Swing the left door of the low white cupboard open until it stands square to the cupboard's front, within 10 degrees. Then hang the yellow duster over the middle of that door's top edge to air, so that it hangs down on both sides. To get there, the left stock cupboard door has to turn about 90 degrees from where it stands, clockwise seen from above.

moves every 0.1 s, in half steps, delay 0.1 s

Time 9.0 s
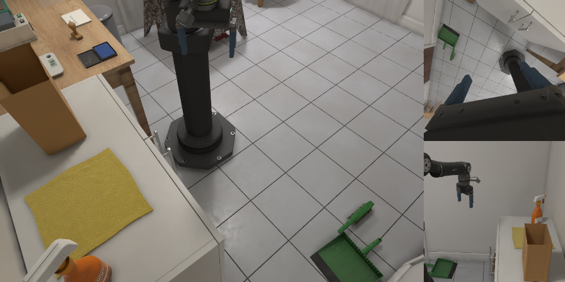C553 R494608401500600500401500514110

hold
R498506498500494500500
R492514496500484500491
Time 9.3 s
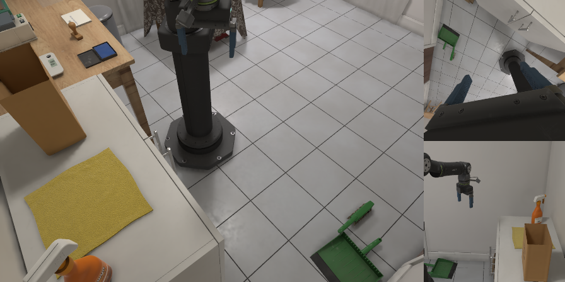C553 R494608401500600500401500513110

R484528492500468500500
R478544488500450500483
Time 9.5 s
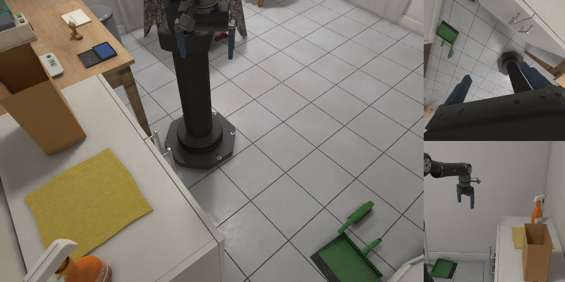C553 R492610400500600500400500505110

R472554484500436500500
R468560482500428500475
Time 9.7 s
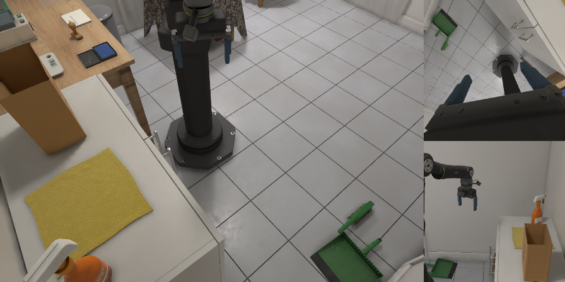C553 R490616399500600500401500484108

R468562482500426500500
R470562484500426500492
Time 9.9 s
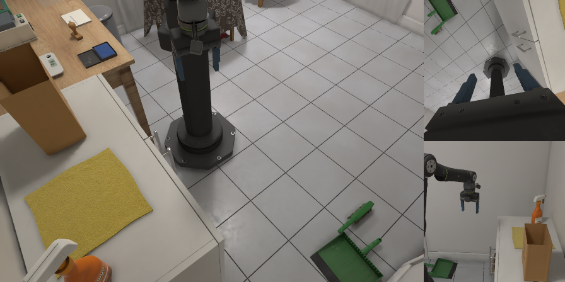C553 R486622397500600500409500458085

R468564482500424500500
R466562482498426500492
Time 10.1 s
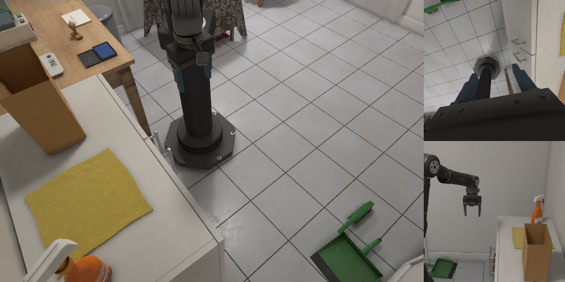C553 R483629395500600501425501434077

R466564482498426500500
R468562482500426500493
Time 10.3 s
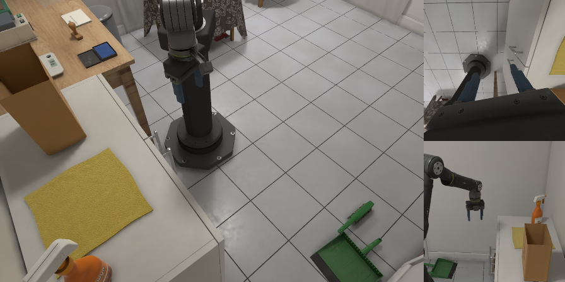C553 R479636393501600500447500415069

R468562482500426500500
R468562482498426500492
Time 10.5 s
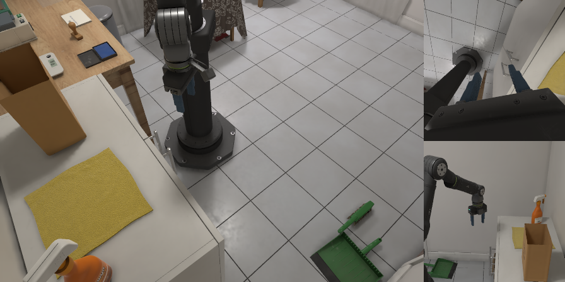C553 R476643391501600501473501404062

R468560482498428500500
R468562482500426502491
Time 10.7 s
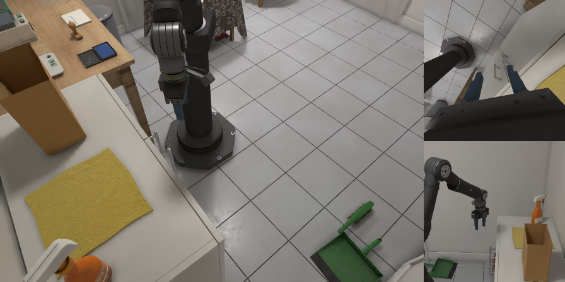C553 R472650389501600500500500400054

R464568480498428502500
R460580475498430500500
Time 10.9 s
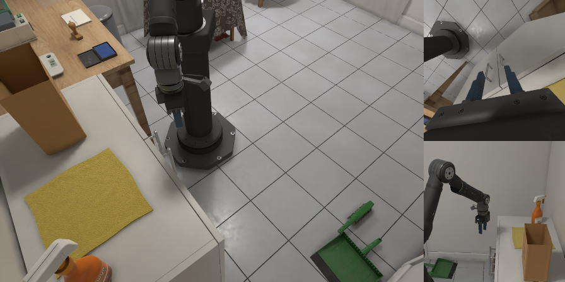C553 R469657387500600500528501404045

R458584475500446500500
R460584475500464500500
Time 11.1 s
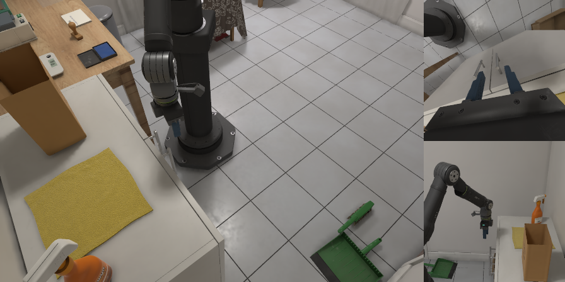C553 R464666384500600500550500413045

R468568480498482500500
R480544488498494500500
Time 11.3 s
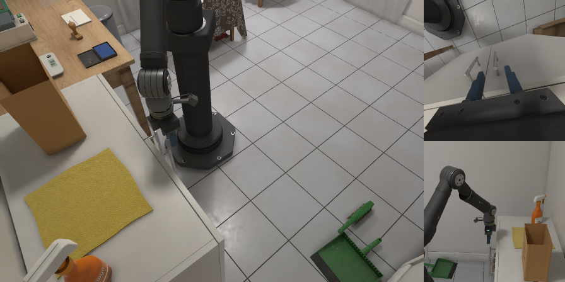C553 R460675381500600501559500419045

R488522494
R494508498
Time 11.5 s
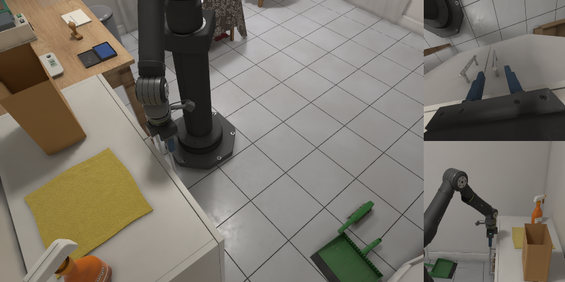C553 R458679380500600500560500420045

hold
hold
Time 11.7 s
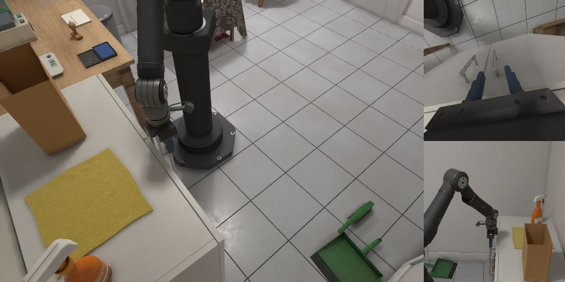C553 R458679380500600500560500420045

R502508500500500500492
R502520502500500500483
R502534502
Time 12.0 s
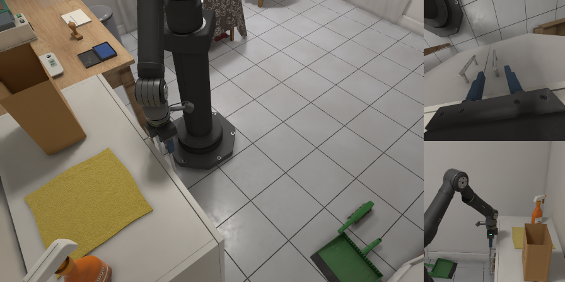C553 R458680380500600500560500420045

R502542502500500500479
R500538500
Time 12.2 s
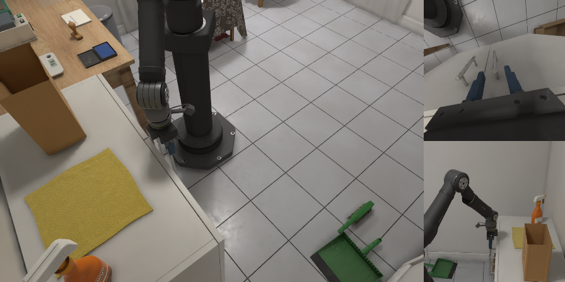C553 R458683380500600500560500420035

R500526500
hold
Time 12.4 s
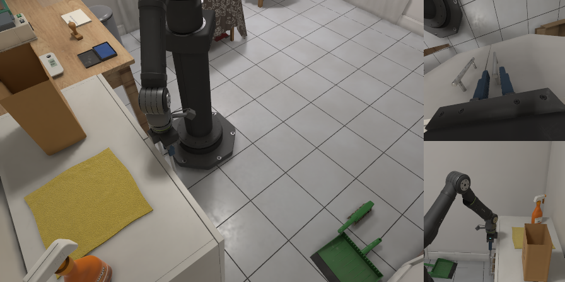C553 R458688381500600500560500420024

R500502500
R500500500500500500476
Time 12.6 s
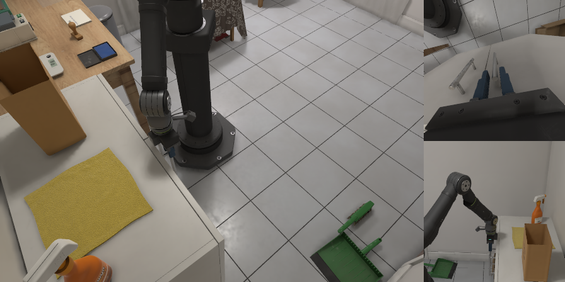C553 R458689381500600500560500420024

hold
hold
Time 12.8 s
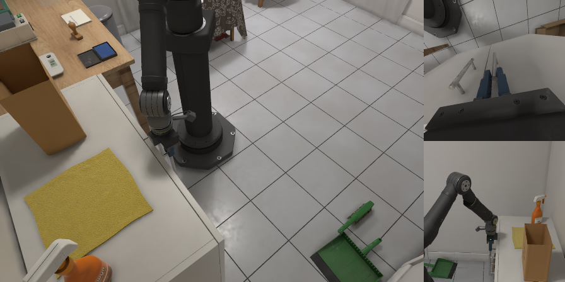C553 R458689380500600500560500420012

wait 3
R502500504500502500500
R510500506500504500500
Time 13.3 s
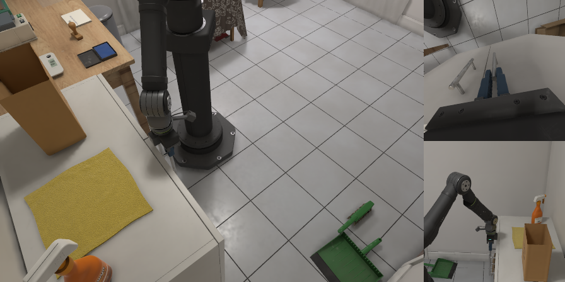C553 R458689380500600500560500420012

R522500514500508500500
R538500520500514500500
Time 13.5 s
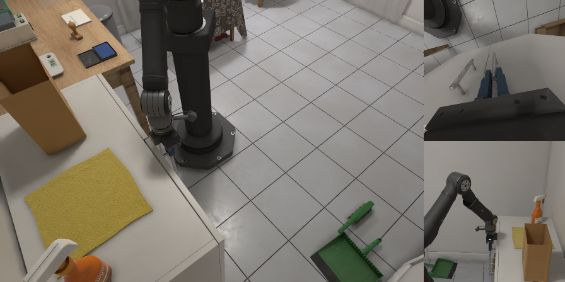C553 R459689381500600500559500419012

R558500529500520500500
R574500535500524500500
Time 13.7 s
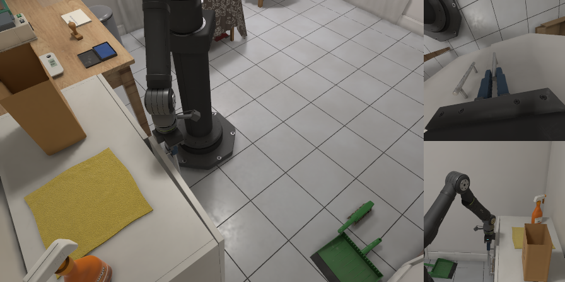C553 R462689383500600500555500417012

R588500535500528500500
R598500531502530498500
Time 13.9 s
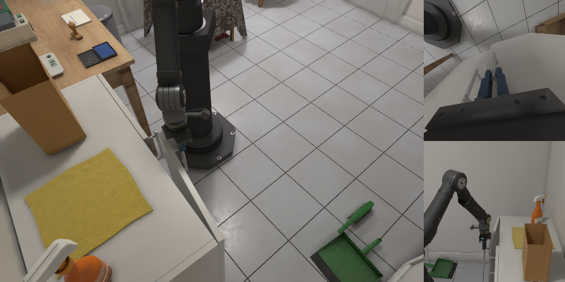C553 R470689386500600500547500412012

R604500527500532498500
R604500519500532500500
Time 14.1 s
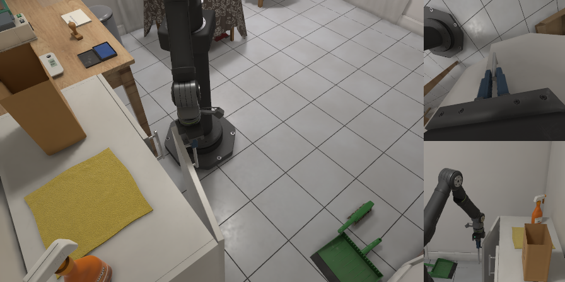C553 R481689390500600500536500407012

R606500513500534500500
R606500505500534498500
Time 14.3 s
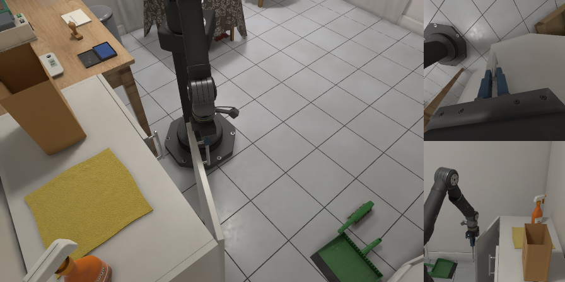C553 R492689392500600500524500403012

R606500497500532496500
R608500491500532496500
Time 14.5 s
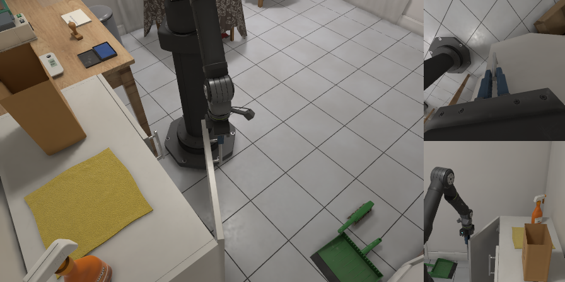C553 R503689393500600500511500401012

R604500485500534494500
R602500477500534492500
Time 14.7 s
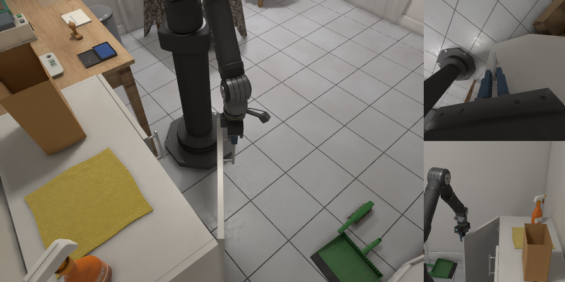C553 R515689392501600500498500400012

R604500469498532490500
R602500463498532490500
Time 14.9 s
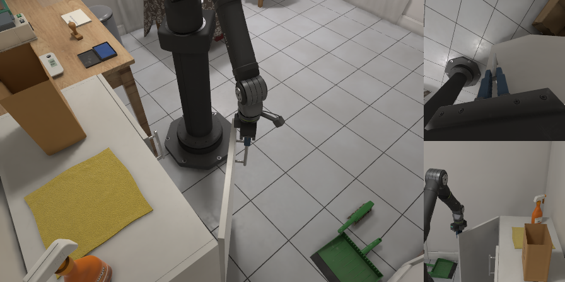C553 R526689390502600500484500401012

R599500457496534488500
R595500451496534488500
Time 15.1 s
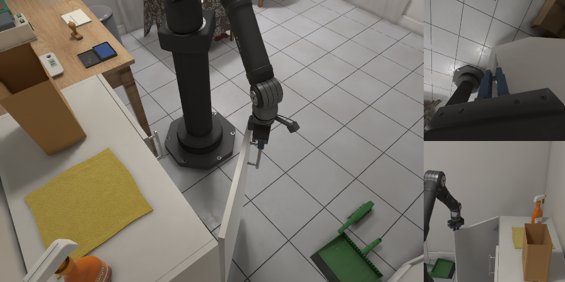C553 R537689386505600499472500404012

R593500443494534488500
R593500437494534488500
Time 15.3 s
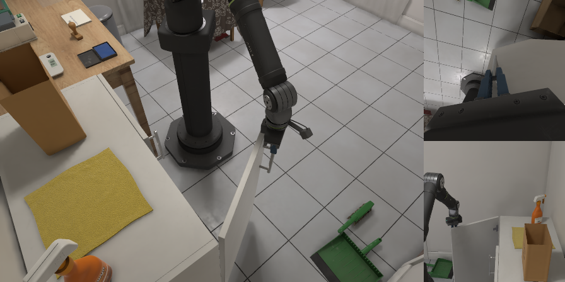C553 R547689381508600497460500408012

R583500433494534488500
R579500427492532488500
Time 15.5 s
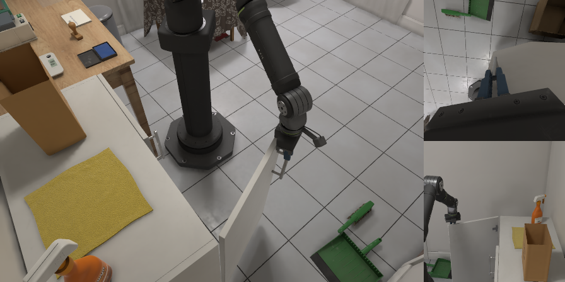C553 R558689374511599493448500415012

R573500425490532488500
R565500425490530488500
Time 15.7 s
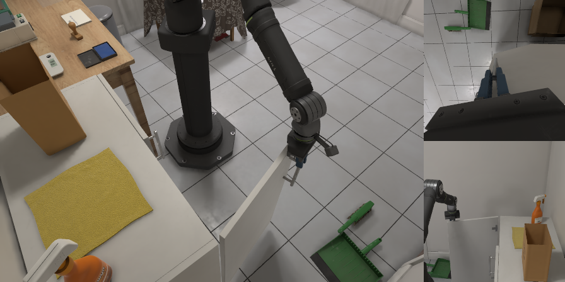C553 R566689367513599490438500422012

R553500433490526490500
R541500443492522492500
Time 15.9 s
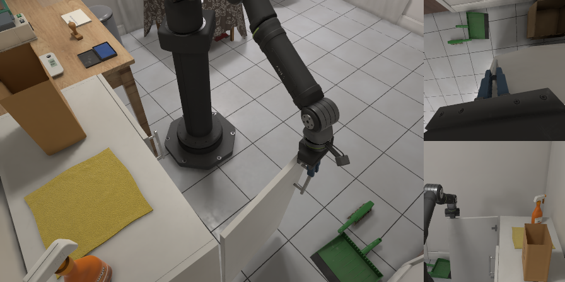C553 R573689359514598485429500430012

R529500456492516492500
R518500472494510494500
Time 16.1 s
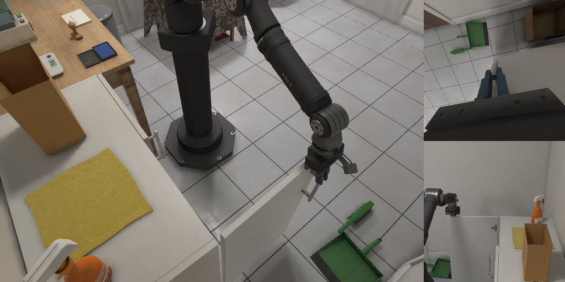C553 R578689353515597482423500436012

R510500484496504496520
hold
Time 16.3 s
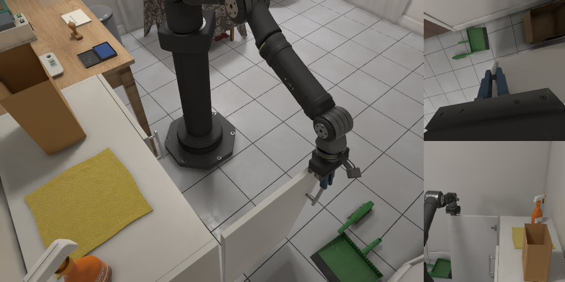C553 R580689349516596479420500440012

R502500498
hold
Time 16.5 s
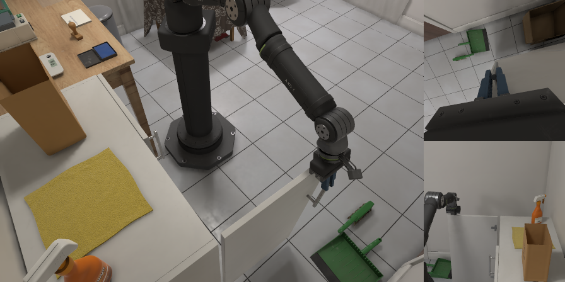C553 R580689349516596479420500440017

hold
hold
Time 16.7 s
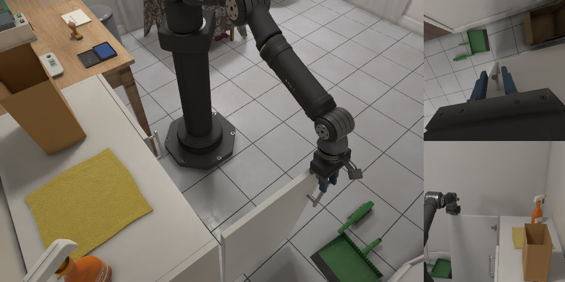C553 R580689349517596478420500440032

hold
hold
R500486500500500500503
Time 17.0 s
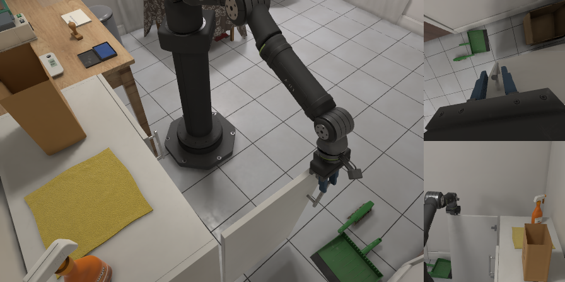C553 R580689349517596478420500440032

R500468500500500500508
R500440500
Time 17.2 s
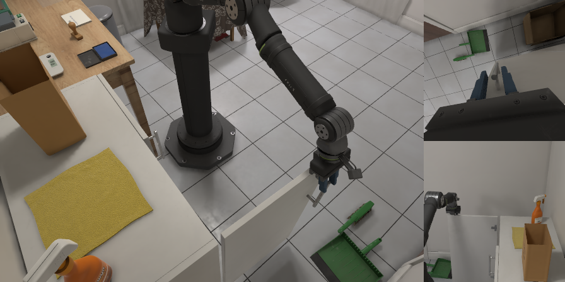C553 R580688349517596478420500440032

R498420500500500500514
R494400500
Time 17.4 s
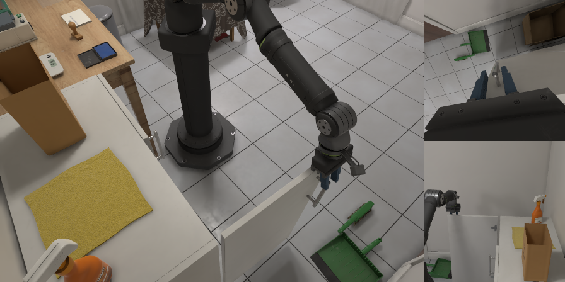C553 R580682349517596478420500440038

R484402500502500502500
R456426497
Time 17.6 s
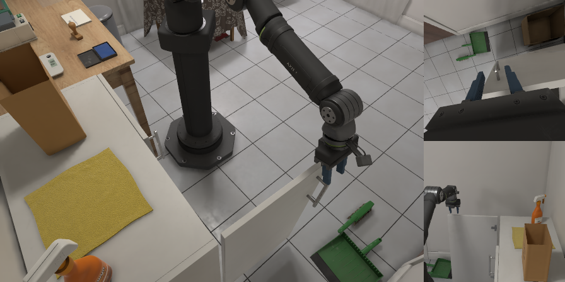C553 R580671349517596478420500440046

R422450495504500502500
R400476497506498504500
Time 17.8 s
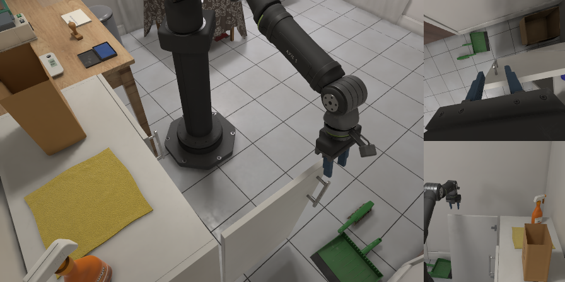C553 R576663348516596478420500440046

R398492499506498504503
R392498497504500504500
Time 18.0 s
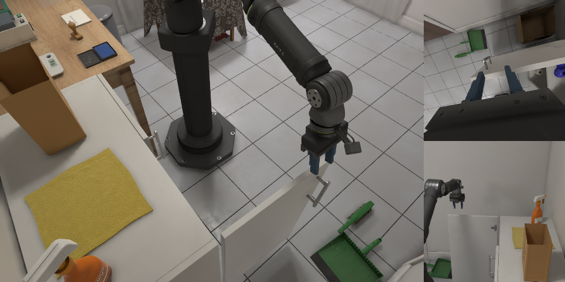C553 R565660348515597480421500439046

R394500497504500504500
R394500497506498504500
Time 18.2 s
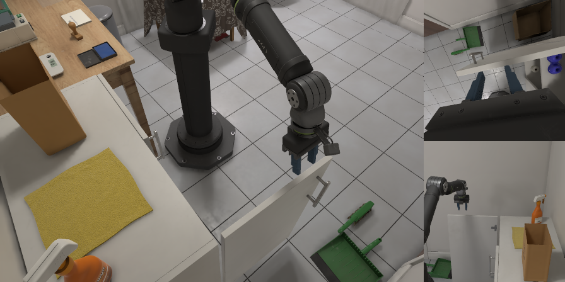C553 R553659348514597482421500439046

R394498495506498504503
R394498497504500504503
